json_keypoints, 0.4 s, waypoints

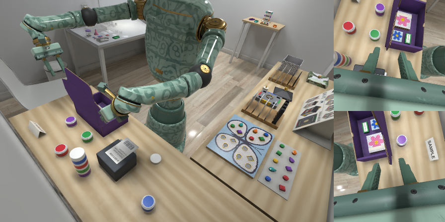R 620 -224 1029, 0 53 -85, 100 0 0, 40. L 616 155 1005, -2 -66 -76, -100 1 1, 41. Base. Camera 886 620 1496, -61 -43 -66, -65 76 10
{"right": {"points": [620.5, -287.1, 1130.5, 589.8, -223.7, 1028.8, 650.1, -223.5, 1028.6]}, "left": {"points": [617.9, 233.5, 1095.2, 585.7, 155.1, 1005.0, 646.4, 154.6, 1004.2]}, "base": [0.0, 0.0, 0.000]}

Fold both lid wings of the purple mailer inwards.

{"right": {"points": [619.6, -263.6, 1095.2, 598.9, -200.2, 993.4, 639.2, -200.1, 993.2]}, "left": {"points": [617.9, 213.1, 1073.3, 596.9, 134.7, 982.6, 637.1, 134.7, 982.2]}, "base": [-0.2, 0.2, 0.001]}
